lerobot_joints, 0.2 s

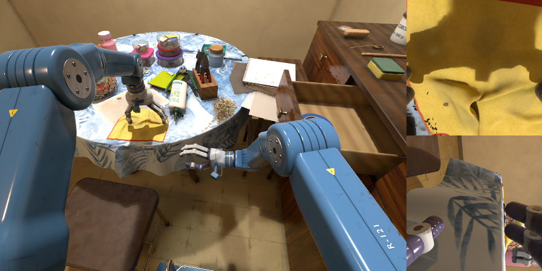R joints 101 -18 75 103 -76 -155, 555 137 729, 0 98 -17, 0 17 98, 59, tips 0 -39 145, 12 37 147, -12 37 147. L joints 121 11 59 -5 -60 -86, 673 318 793, 2 -2 -100, -20 98 -2, 119, tips 0 69 145, 12 -68 147, -12 -67 146. Torso joints 560. Head 9 47. Camera 154 12 1320, 66 10 -74, 15 -99 0
{"right_j1.pos": 101.3, "right_j2.pos": -17.7, "right_j3.pos": 74.9, "right_j4.pos": 102.8, "right_j5.pos": -76.4, "right_j6.pos": -154.6, "right_grip.pos": 47, "right_thumb_x.pos": 0.0, "right_thumb_y.pos": -38.7, "right_thumb_z.pos": 145.4, "right_index_x.pos": 11.5, "right_index_y.pos": 37.5, "right_index_z.pos": 146.5, "right_middle_x.pos": -11.5, "right_middle_y.pos": 37.5, "right_middle_z.pos": 146.5, "left_j1.pos": 121.5, "left_j2.pos": 10.8, "left_j3.pos": 59.1, "left_j4.pos": -5.1, "left_j5.pos": -60.0, "left_j6.pos": -85.5, "left_grip.pos": 94, "left_thumb_x.pos": 0.0, "left_thumb_y.pos": 68.5, "left_thumb_z.pos": 145.4, "left_index_x.pos": 11.5, "left_index_y.pos": -67.6, "left_index_z.pos": 146.6, "left_middle_x.pos": -11.5, "left_middle_y.pos": -67.1, "left_middle_z.pos": 146.3, "t1.pos": 559.8, "pan.pos": 8.6, "tilt.pos": 47.0}

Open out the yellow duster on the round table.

{"right_j1.pos": 101.2, "right_j2.pos": -17.7, "right_j3.pos": 74.9, "right_j4.pos": 102.8, "right_j5.pos": -76.4, "right_j6.pos": -154.6, "right_grip.pos": 47, "right_thumb_x.pos": 0.0, "right_thumb_y.pos": -39.5, "right_thumb_z.pos": 145.7, "right_index_x.pos": 11.5, "right_index_y.pos": 37.8, "right_index_z.pos": 146.6, "right_middle_x.pos": -11.5, "right_middle_y.pos": 37.8, "right_middle_z.pos": 146.6, "left_j1.pos": 121.2, "left_j2.pos": 10.8, "left_j3.pos": 58.2, "left_j4.pos": -5.0, "left_j5.pos": -60.5, "left_j6.pos": -85.6, "left_grip.pos": 91, "left_thumb_x.pos": 0.0, "left_thumb_y.pos": 66.0, "left_thumb_z.pos": 145.9, "left_index_x.pos": 11.5, "left_index_y.pos": -65.1, "left_index_z.pos": 147.1, "left_middle_x.pos": -11.5, "left_middle_y.pos": -64.1, "left_middle_z.pos": 146.8, "t1.pos": 559.8, "pan.pos": 8.5, "tilt.pos": 47.0}
